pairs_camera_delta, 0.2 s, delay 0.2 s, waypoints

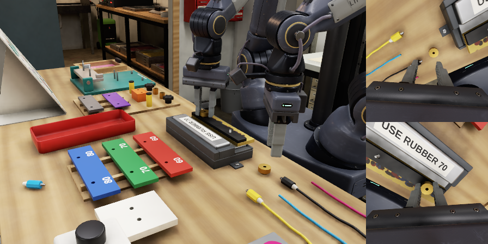R 58 -29 876, -1 92 40, -94 -15 32, 24. L 185 47 672, -1 92 40, 8 -39 92, 38. Base. Camera 1243, 1 -92 -40

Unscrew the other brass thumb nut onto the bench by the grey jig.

R: position x=+0 y=+1 z=+0 rotation rx=+0.0 ry=-51.8 rz=-22.4 grip=-24 | L: position x=+12 y=-12 z=-28 rotation rx=-0.4 ry=+44.2 rz=+19.1 | base forward=+0 left=+0 turn_left=+0.0
